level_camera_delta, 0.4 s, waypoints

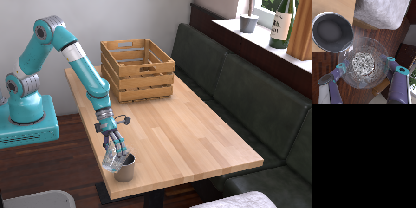R -96 702 935, 32 78 -53, 51 -62 -60, 63, tips 0 -40 122, 10 39 123, -10 37 123. Camera 1600, 3 47 88, 100 -6 0

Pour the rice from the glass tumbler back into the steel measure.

R496504492497501501485t500528494i500477497m500478496
